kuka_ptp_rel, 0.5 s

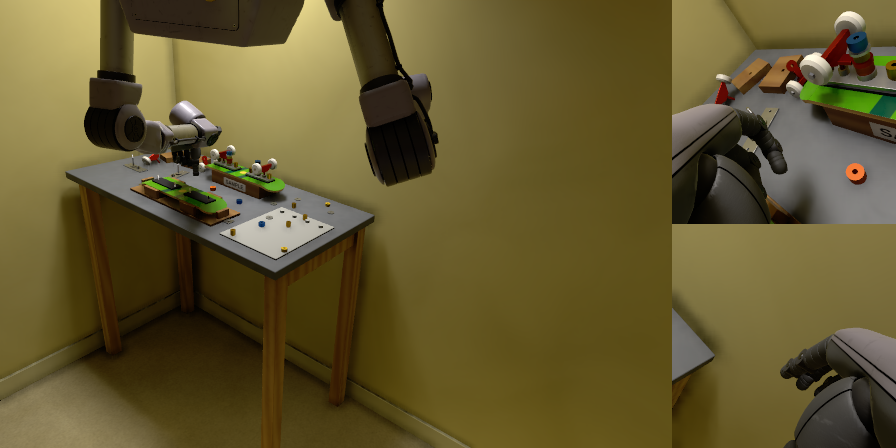R joints -36 30 139 9 -65 24, 306 -329 1006, 0 0 -100, 100 0 0, 96, tips 15 -12 123, 26 105 124, 5 106 125, -16 106 122, -40 102 103. L joints -20 -3 102 -30 -55 58, 349 318 853, 5 -6 -100, -69 -73 1, 26, tips 15 -18 108, 23 -75 110, 5 -44 74, -11 -40 66, -27 -38 60. Torso joints 764. Base. Camera -774 -517 1348, 86 28 -43, 34 -94 8

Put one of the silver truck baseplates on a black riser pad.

R: PTP_REL {A1 -0.31, A2 0.80, A3 0.00, A4 0.04, A5 0.34, A6 0.69}
L: PTP_REL {A1 0.05, A2 -0.29, A3 -0.20, A4 -0.21, A5 0.14, A6 0.01}
L: GRIP(25.4)
SET_base({forward 15.7, left 61.3, turn_left 0.18})
